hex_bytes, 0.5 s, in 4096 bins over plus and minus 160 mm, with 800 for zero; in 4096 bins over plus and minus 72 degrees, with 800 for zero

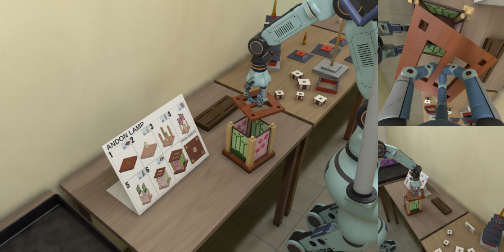R 257 870 1207, 4 100 -3, -41 5 91, 11, tips 0 -18 148, 7 8 145, -7 8 144. Base. Camera 1104, -1 63 77, 100 2 0

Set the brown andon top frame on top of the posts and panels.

A3863897D80F800666FFF800800800800800800800800800800800800
